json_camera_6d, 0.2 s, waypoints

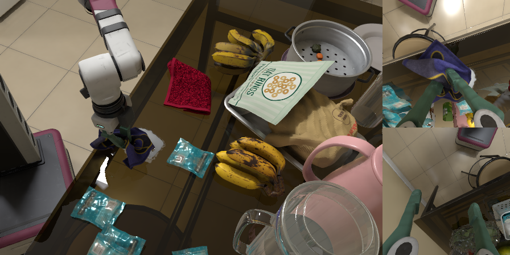R -547 300 312, -10 55 83, 91 -28 30, 100. L -162 29 800, 6 62 79, 42 -73 54, 2. Camera 1459, 10 -55 -83
{"right": {"position": [-0.547, 0.300, 0.312], "rotation": [-0.400, -0.784, 0.476, 0.911, -0.282, 0.300], "gripper": 0.100}, "left": {"position": [-0.162, 0.029, 0.800], "rotation": [-0.907, -0.295, 0.300, 0.417, -0.730, 0.542], "gripper": 0.002}}

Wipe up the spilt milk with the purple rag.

{"right": {"position": [-0.546, 0.300, 0.311], "rotation": [-0.400, -0.783, 0.476, 0.911, -0.282, 0.301], "gripper": 0.100}, "left": {"position": [-0.158, 0.010, 0.815], "rotation": [-0.907, -0.297, 0.298, 0.417, -0.729, 0.542], "gripper": 0.006}}
